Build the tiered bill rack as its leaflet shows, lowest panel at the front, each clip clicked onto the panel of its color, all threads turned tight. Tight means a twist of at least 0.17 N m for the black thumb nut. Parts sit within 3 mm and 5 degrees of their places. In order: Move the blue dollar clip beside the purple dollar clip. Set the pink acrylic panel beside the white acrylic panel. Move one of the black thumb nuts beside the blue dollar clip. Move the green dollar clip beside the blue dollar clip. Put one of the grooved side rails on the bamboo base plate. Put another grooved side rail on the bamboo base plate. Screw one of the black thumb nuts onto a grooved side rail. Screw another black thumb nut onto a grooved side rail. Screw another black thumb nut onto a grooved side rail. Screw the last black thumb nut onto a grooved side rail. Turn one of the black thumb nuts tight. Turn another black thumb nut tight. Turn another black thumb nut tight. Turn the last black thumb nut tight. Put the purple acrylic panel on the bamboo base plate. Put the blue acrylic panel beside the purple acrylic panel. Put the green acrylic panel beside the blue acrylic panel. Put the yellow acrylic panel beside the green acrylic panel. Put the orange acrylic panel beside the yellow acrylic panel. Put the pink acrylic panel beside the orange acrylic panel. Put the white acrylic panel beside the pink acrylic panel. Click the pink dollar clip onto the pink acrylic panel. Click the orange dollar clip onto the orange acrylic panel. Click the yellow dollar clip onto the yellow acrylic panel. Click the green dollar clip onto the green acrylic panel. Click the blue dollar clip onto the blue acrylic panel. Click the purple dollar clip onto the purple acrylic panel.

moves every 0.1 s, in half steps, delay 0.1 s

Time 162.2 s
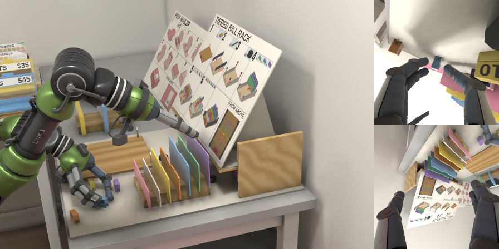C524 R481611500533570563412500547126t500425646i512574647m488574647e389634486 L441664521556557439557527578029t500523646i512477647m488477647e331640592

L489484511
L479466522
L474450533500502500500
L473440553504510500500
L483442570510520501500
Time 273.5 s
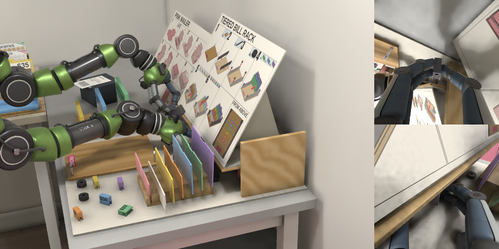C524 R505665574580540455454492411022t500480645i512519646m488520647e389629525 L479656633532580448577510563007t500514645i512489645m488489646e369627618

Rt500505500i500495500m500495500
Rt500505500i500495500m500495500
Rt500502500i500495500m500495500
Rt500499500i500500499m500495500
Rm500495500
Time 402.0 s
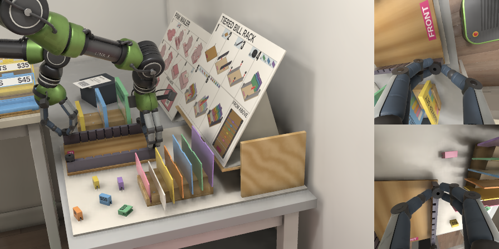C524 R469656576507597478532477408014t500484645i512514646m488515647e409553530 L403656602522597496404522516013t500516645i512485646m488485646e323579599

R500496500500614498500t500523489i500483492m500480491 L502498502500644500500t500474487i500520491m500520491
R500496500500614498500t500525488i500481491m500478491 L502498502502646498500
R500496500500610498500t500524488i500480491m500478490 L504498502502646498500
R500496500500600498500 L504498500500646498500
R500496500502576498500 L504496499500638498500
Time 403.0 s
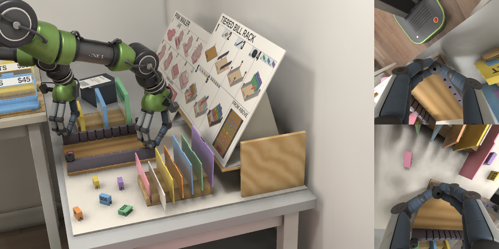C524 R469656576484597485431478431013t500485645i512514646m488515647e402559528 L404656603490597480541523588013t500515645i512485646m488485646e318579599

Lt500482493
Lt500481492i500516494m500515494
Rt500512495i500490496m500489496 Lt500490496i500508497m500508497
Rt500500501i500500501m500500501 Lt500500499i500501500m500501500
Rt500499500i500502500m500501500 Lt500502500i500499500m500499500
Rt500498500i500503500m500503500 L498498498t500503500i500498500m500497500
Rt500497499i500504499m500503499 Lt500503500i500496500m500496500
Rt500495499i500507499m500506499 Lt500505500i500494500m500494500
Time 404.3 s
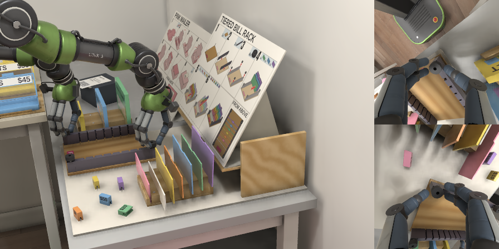C524 R469656576484597484431477431029t500476645i512523646m488523646e403558528 L404656603490597480541522588029t500523645i512477647m488477647e318579599

R496498500500458500500 L496498500500446500500
R496498500500426500500 L494500499500408500500t500501501
R494498501500404500500 L494500499500380500500
R494496501500392500500 L492500499500364500500
R494496501502386500500 L494498497500358500500
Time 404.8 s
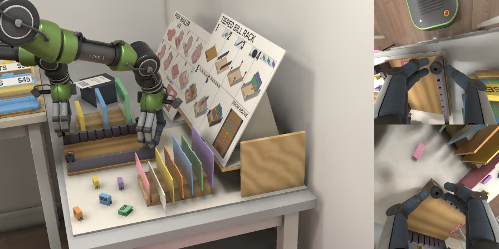C524 R469656576492597478468477408029t500477645i512523646m488522646e404558528 L404656603503597477488523597029t500524646i512477647m488477647e320579599

R494498499502384500500 L494498497502358500500
R494498497502384500500 L495498495502358502500
R494496497502390500500 L495498495500356502500
R494496497502400500500 L497500496500356502500
R494496497500424500500 L497500496500362502500
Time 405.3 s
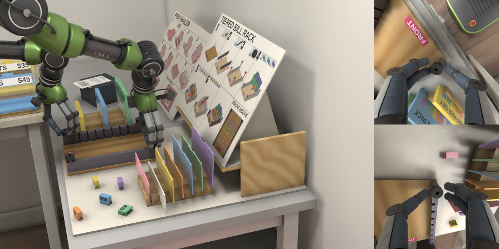C524 R468656576511597480548477415029t500477645i512523646m488522646e408553530 L403656602521597492409523534030t500524646i512477647m488477647e323579599

R496496498500456500500 L497498496500374502500
L497498496500404500500
L498498498500446500500
L498498500500478500500
hold
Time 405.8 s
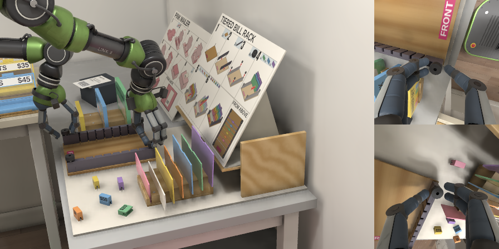C524 R468655576516597484569478431029t500477645i512523646m488522646e412549532 L403656602520598508410522463030t500524646i512477647m488477647e323579599

R496498498
hold
Rt500504500i500496500m500496500 Lt500494500i500506500m500505500
hold
Rm500496500 Lt500494500i500506500m500506500
Rt500504500i500496500m500496500 Lt500494500i500506500m500506500
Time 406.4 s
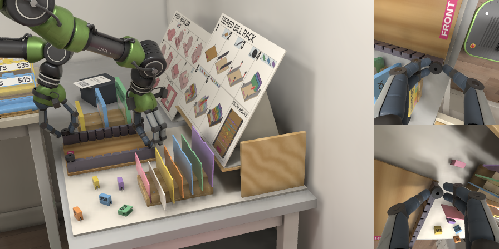C524 R468656576516597484569478431022t500480645i512519646m488519646e412549532 L403656602520598508410522463020t500519646i512482647m488482647e323579599

Rm500496500 Lt500499500i500506500m500506500
Rt500504500i500496500m500496500 Li500501499m500506499
Rt500499500m500501500 Lt500492497i500505498m500504498
Ri500496501m500501500 Lt500481492i500512495m500511495
Lt500473487i500519492m500517492
Rt500501500i500501500m500499500 Lt500472486i500521491m500520491
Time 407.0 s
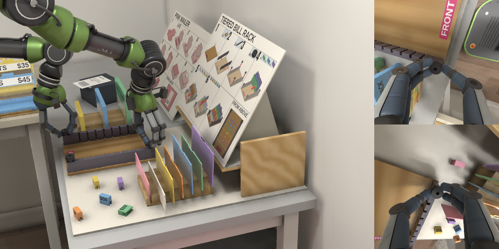C524 R468656576516597484569478431019t500481645i512515647m488518647e412549532 L403656602520598508410522463014t500516645i512485647m488485647e323579600

Rt500510497i500494497m500492497 Lt500474487
Rt500515494i500490495m500488496
R498498498500516500500t500513495i500491496 L500498500500520500500t500475487
R498496498500544500500t500513495i500489496m500488496 L500498502500554500500
R500496498500574500500t500515494i500487495m500486495 L500498502500592498500
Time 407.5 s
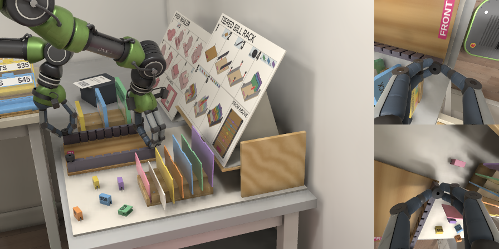C524 R468656576514597482562478425014t500484644i512514646m488516646e411550532 L403656602521598505406522474013t500515645i512485647m488485646e324579600

R500496500500596500500 L500498504500620498500
R502496500500608500500t500517492i500485494m500485494 L500498504500636498500
R502496500500614498500t500520491i500483493m500483493 L501498504500642500500
R502496500500616498500t500522489i500481492m500481492 L502498502502646500500
R502496500500616498500 L502498502502646500500
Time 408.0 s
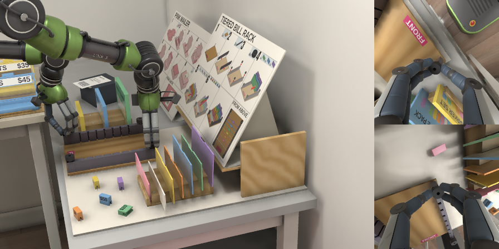C524 R469656575497597477490477403013t500485644i512514646m488516646e405556528 L404656603517597484426523563013t500515645i512485647m488485646e323579599

R500496500500610498500t500521490 L502498500502646498500
R500496500500600498500 L504498500500646498500
R498496502502576498500 L504498499500640498500
R498496502502544498500 L504496498500628498500
R498496502 L502496498502596498500
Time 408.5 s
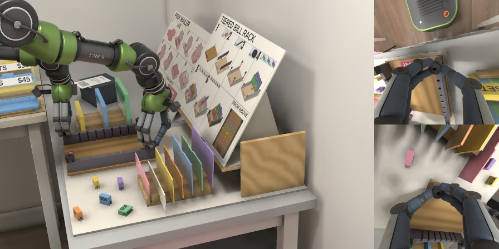C524 R469656575484597484434477428013t500485644i512514646m488515646e403558528 L404656603497597477510523597013t500515645i512485647m488485646e320579599

L500498500502554498500t500476488i500521490m500520491
L500498500500522498500
hold
hold
hold
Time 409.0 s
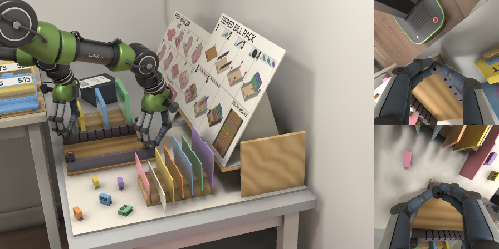C524 R469656576484598485431478431013t500485644i512514646m488516646e403558528 L404656603490597480542523588013t500515645i512485647m488485646e318579599

Rt500511495i500490496m500490496 Lt500487495i500511496m500511496
Rt500499500i500499500m500499500 Lt500499500i500501500m500501500
Rt500499500i500501500m500501500 Lt500502500i500499500m500499500
Rt500498500i500503500m500503500 Lt500503500i500498500m500497500
Rt500498500i500504500m500504500 Lt500503499i500497499m500497499
Rt500497500 Lt500505500i500494500m500494500
Ri500503500m500503500 Lt500505500i500494499m500494499
Rt500499500i500503500 Lm500496500
Rt500499501i500503500m500502500 Li500499500
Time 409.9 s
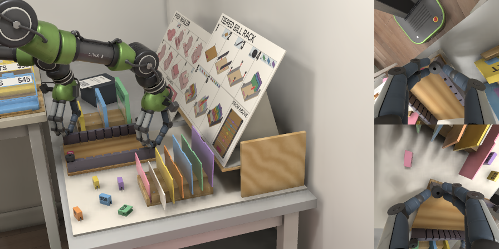C524 R469655576484598485431478431023t500480644i512519646m488520646e403558528 L404656603490597479542523588026t500521645i512478647m488479646e318579599

Rt500498501i500503500
R496498498500486500500 L496498500500480500500
R496498500500458500500t500498500 L496498500500446500500
R494498499500426500500t500498500 L494500499500408500500
R494498501500404500500 L494500499502380500500
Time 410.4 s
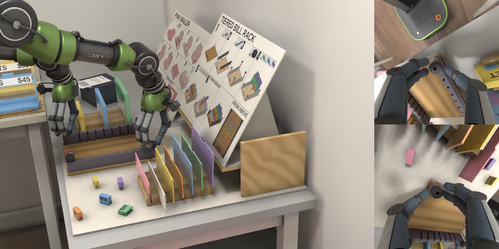C524 R469656576486597482442478422028t500477645i512522646m488522647e403558528 L404656603494597478525523594029t500523645i512477647m488477646e318579599

R494498501500392500500 L492500499502364502500
R496496501500386500500 L494498497502358502500
R494498499500384500500 L494498497500356500500
R494498497502384500500 L495498495502356500500
R494498497502390500500 L495498495500356500500
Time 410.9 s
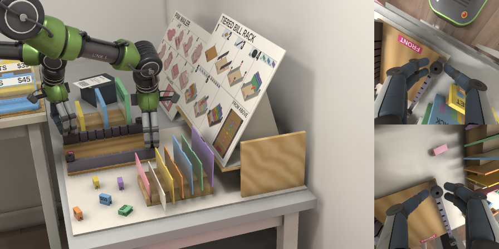C524 R469656576506597478526477406029t500476645i512522646m488522647e407554530 L404656602518597485425523562029t500523645i512477647m488477646e322579599

R494496497502400500500 L497498496500358502500
R494496497502424500500 L497500496500364502500
R494496497500456500500 L497500496500374502500
L496498498500404502500
L496498498500444500500
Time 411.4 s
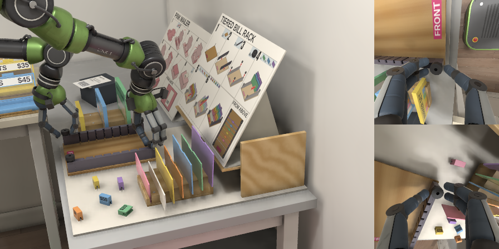C524 R468656576516597484569477431029t500476645i512522646m488522647e411549532 L403656602521598506407522472029t500523645i512477647m488477646e323579599

L498498500500478500500
hold
hold
Rt500503500i500496500m500496500 Lt500497500i500505499m500504500
Rt500504500m500495500 Lt500496500i500505500
Ri500495500 Li500505500m500504500
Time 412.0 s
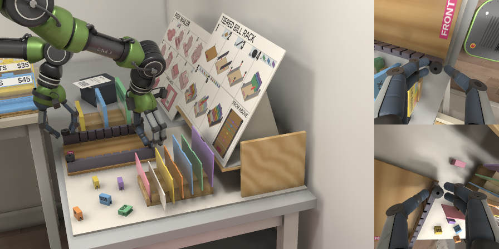C524 R468656576516597484569477431028t500477645i512522646m488522647e412549532 L403656602520598508410522463028t500523645i512478647m488478646e323579599

Rt500504500i500495500m500495500 Lt500496500i500505500m500504500
Rt500504500i500495500m500495500 Lt500496500i500505500m500504500
Rt500504500i500495500m500495500 Lt500496500i500505500m500504500
Rt500499500i500499500m500499500 Lt500501500i500500499m500504500
Rt500509496i500493497m500493497 Li500500499m500504500
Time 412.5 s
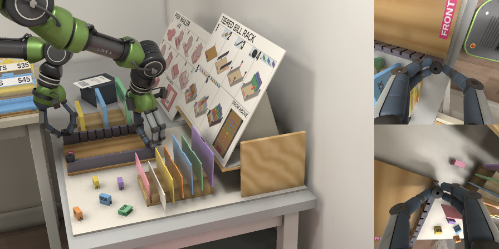C524 R468656576516597484569477431017t500482645i512516647m488516647e412549532 L403656602520598508410522463018t500518646i512483647m488484646e323579599

Rt500518492i500486494m500485494 Lt500498500i500503499m500501500
Rt500525487i500480491m500480490 Lt500488496i500510497m500506497
Lt500480492i500516495m500512495
Rt500523489m500481491 Lt500480491i500516494m500513494
R498494498500504500500t500522490 L498498500500506500500t500482492m500512495
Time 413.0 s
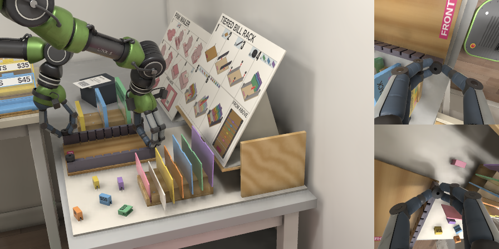C524 R468656576516597484569477431013t500485643i512514646m488514646e412549532 L403656602520598508410522463014t500516645i512485647m488486646e323579599

R500494498500530500500 L500498502500536500500
R500494500500558500500 L500498502500572498500m500512495
R500496500500586500500 L500498504500608498500
R502496500500602500500 L500498504500630500500
R502496500500612498500 L500498504500640500500t500481491i500517493m500514494
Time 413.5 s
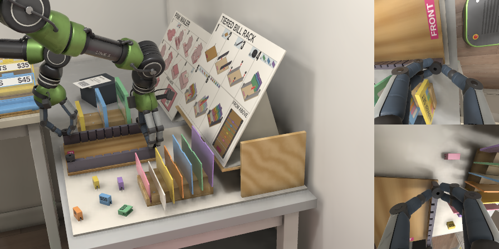C524 R469656576507597478532477408013t500484644i512514646m488514646e408553530 L403656602522597495404523517014t500516644i512485646m488486646e323579599

R502496500500614498500 L500498504502644500500t500478490i500519492m500516493
R502496500500616498500 L500498502502644500500t500476488i500521491m500518492
R500496498502614498500 L502498502502644500500
R500496498502606498500 L502498500500644500500
R500496498500592498500 L502496500500642500500t500477489
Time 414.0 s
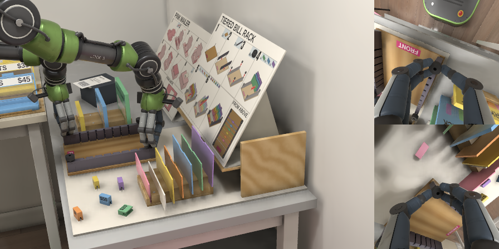C524 R469656576490597479458477412013t500484644i512514646m488514646e404557528 L404657603508597479460523589013t500515644i512485646m488486646e322579599

R500496500500560500500 L502496500500632498500
R498496500500530500500 L502496500500614498500
R498496500 L500498500500576498500
hold
hold
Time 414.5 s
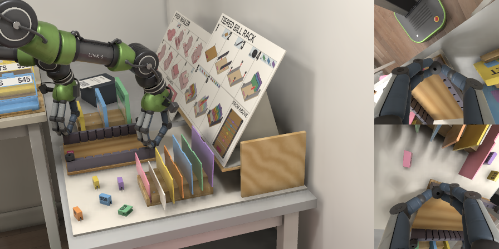C524 R469656576484597484431478431013t500485644i512514646m488514646e402559528 L404656603490597480541523589013t500515644i512485646m488486646e318579599

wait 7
Rt500512495i500489496m500489496 Lt500487495i500512496m500511496
Rt500501500i500499500m500499500 Lt500499500i500501500m500501500
Rt500499500i500501500m500501500 Lt500501500i500499500m500499500
Rt500498500i500503500m500502500 Lt500502500i500498500m500497500
Rt500497499i500503499m500503499 Lt500503499i500497499m500497499
Ri500503499m500503499 Lt500504500i500495500m500494500
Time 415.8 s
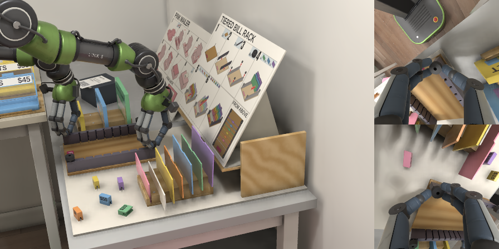C524 R469656576484597484431478431019t500481644i512517646m488517647e402558528 L404656603490597480541523588019t500519645i512482647m488483646e318579599

Rt500498500i500503500 Lt500505500i500494499m500494500
Rt500500501i500502500m500502500 Lt500503501i500496500
R496498500500486500500i500503500m500503500 L498498498500484500500t500502501
R496498500500460500500t500499501 L496500498500450500500
R494498499500430500500t500497501i500502501m500502501 L496500498500412500500
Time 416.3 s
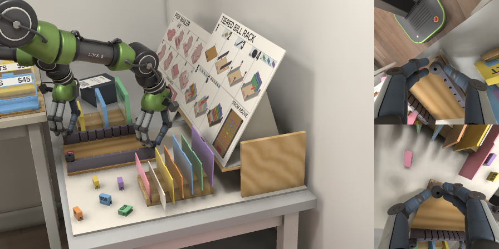C524 R469655576485597483437477426024t500480645i512521646m488521646e403558528 L404656603492597478532523592029t500523645i512477646m488478646e318579599

R494500499500406500500 L494500499500382500500
R494498501500392500500i500501501 L494498499502366500500
R496498501502386500500 L492498499502360500500
R494498499502384500500t500499500 L494498497502358500500
R494498499502384500500 L494498497500356502500
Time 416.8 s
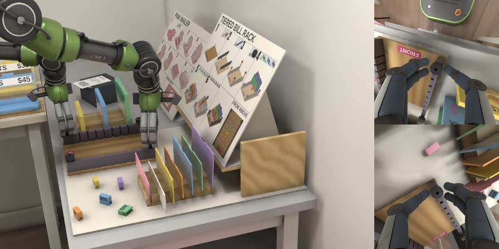C524 R469656576502597477507477403028t500477645i512522647m488522647e406555529 L403656603514597482442523578029t500523645i512477647m488477646e322579599

R494496497502390500500 L497498496500356502500
R494496497500400500500 L497498496500356502500
R494496497500420500500 L497500496502362502500
R494496497500452500500 L497500496500374502500
L497498496500400500500
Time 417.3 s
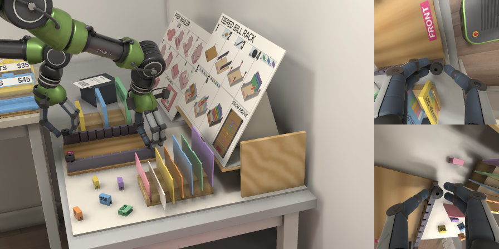C524 R468656576516597484567477430029t500477645i512522647m488522647e411549532 L403657602522598503403522488029t500523645i512477647m488477646e324579599

L496498498500440500500
hold
hold
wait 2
Rt500504500i500494500m500494500 Lt500495500i500505500m500504500
hold
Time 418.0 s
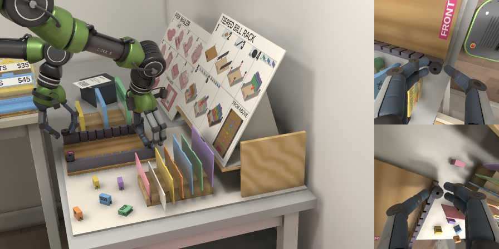C524 R468656576516597484569478431028t500477645i512522647m488522647e411549532 L403656602520598508410522463029t500523645i512477647m488477646e323579599

Rt500504501 Lt500495500i500505500
Rt500504500i500494499m500494499 Lt500495500i500505500m500504500
Rt500505500i500494500m500494500 Lt500495500i500505500m500504500
Rt500501500m500499500 Lt500499500i500505500m500504500
Rt500509497i500494498m500493498 Lt500501500i500500499m500504501
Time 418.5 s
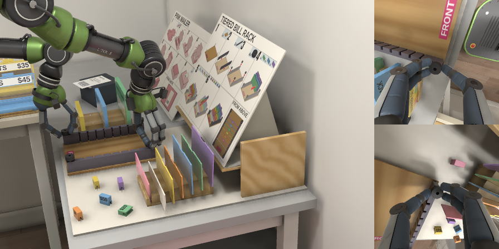C524 R468656576516597484569477431017t500482646i512515647m488516647e411549532 L403656602520598508410522463018t500517646i512483647m488483646e323579599

Rt500518492i500487494m500486494 Lt500490496i500507497m500505498
Rt500522490i500485493m500483493 Lt500480491i500514494m500512495
Rt500518492i500487494m500486494 Lt500472485i500521491m500518491
R498496498500512500500t500518492i500486494m500485494 L500498500500516500500t500474487m500518492
R500496498500540500500 L500498502500550500500t500476488
R500496500500570500500 L500496502500588498500m500518492
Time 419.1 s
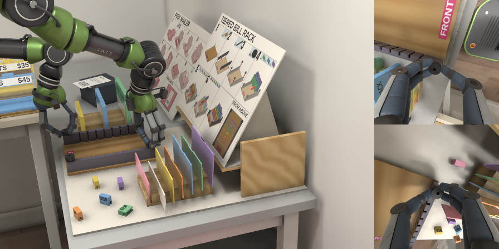C524 R468656576515597483566478428013t500484645i512514647m488515647e411550532 L403657602520598507408522468013t500514644i512484646m488485646e324579599

R500496500500594500500 L500496504500618498500
R500496500500608500500 L500496504500634500500
R500496500500614498500t500520492i500484493m500482493 L501496504500642500500
R500496500500616498500t500522490i500482492m500480492 L502496502500644500500
R502496500500616498500t500524488i500480490m500479490 L504496502500646498500
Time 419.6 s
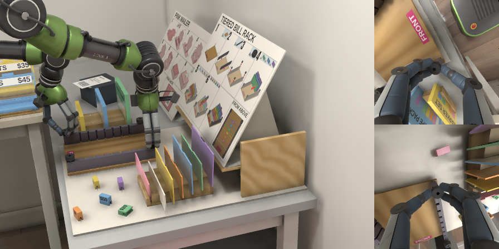C524 R469656575501597477509477403013t500484645i512514647m488515647e407555529 L403657603520597489413522544013t500515644i512485646m488485646e323579599

R500496500502610498500 L504496502500646498500
R500498500500602498500m500479490 L506496501502646498500
R500498500500580498500 L504496500502640498500
R500496502500548498500 L504496499500628498500
L502498500500600498500
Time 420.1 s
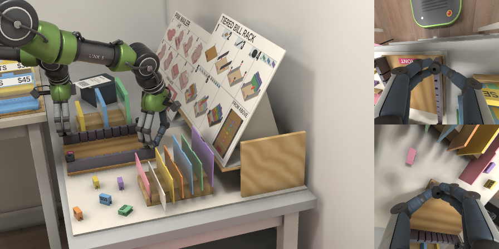C524 R469656575484597484434477428013t500484644i512513646m488514647e403558528 L404657603497597477509523597013t500514644i512484646m488485646e319579599

L500498500500558498500
Rt500519492i500484493m500483493
Rt500517493i500486494m500485493
hold
L498498498500500500500
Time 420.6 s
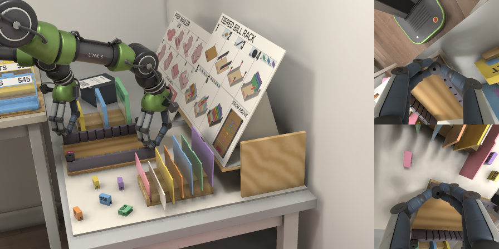C524 R469656576484598484431478431013t500484645i512514646m488515646e402559528 L404657603490597480541523588013t500514644i512484646m488485646e318579599

hold
hold
L498496500
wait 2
Lt500477489m500519491
Rt500510496i500491496m500490496 Lt500486494i500513495m500512495
Rt500502500i500498500m500498500 Lt500498499i500502499m500502499
Rt500499500i500501500m500501500 Lt500501500i500499500m500499500
Rt500498500i500502500m500502500 Lt500502500i500498500m500498500
Rt500497499i500503499m500503499 Lt500503500i500497500m500497500
Rt500495499i500507499m500506499 Lt500504500i500496500m500495500
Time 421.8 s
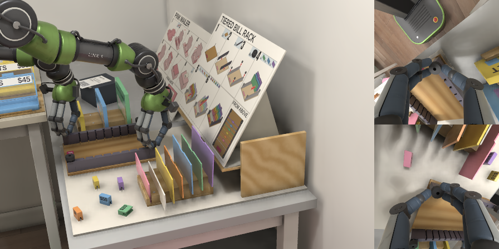C524 R469656576484597484431478431019t500481645i512516647m488517647e402558528 L404656603490597480541523588019t500518645i512482647m488482646e318579599

Rt500494500i500508500m500506500 Lt500505500i500495500m500495500
Rt500497501i500506500 Lt500504501
Ri500502500m500502500 Li500498500
hold
R496498498500490500500 L498500498500486500500t500501500
R496498500500462500500 L496500500500454500500
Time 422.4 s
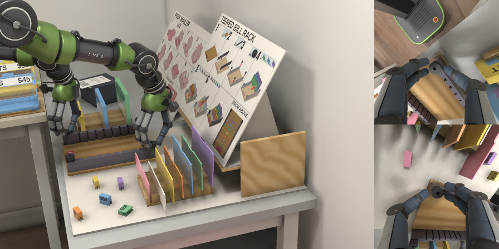C524 R469656576484597484431478431029t500477646i512523646m488523646e402558528 L404656603490597479541523588029t500523646i512477647m488477646e318579599

R494498499500432500500 L494500499500416500500
R494498499500408500500 L494498499500384500500
R494498499500394500500 L494498497502366500500
R496498501502388500500 L494498497502360500500
R496498501502384500500 L494500497502358502500
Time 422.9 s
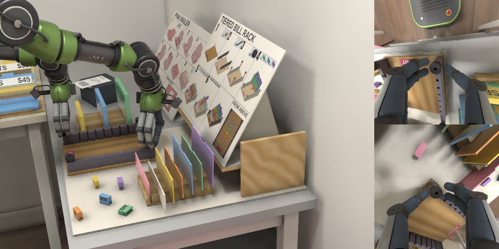C524 R469656576496597477480477405029t500477646i512523646m488523646e405557528 L404656603507597478472523593029t500524645i512477647m488477646e321579599

R494498499502384500500 L494500497500356502500
R494496497500388500500 L494498497500356502500
R492496497500398500500 L495498495502356500500
R494496497500418500500 L497498496502362500500
R494496497500450502500 L497498496500372502500
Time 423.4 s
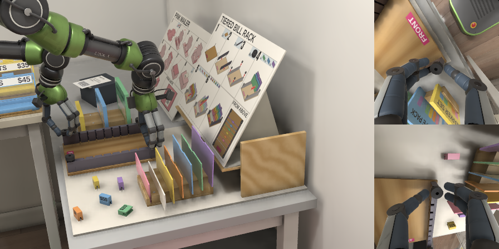C524 R468656576512597481551477417029t500477646i512523646m488523646e409552531 L403656602522597493407523528029t500524645i512477647m488477646e323579599

L499498496500396502500
R498496498500494500500 L498498498500436502500
L498500500500472500500
R496496498
hold
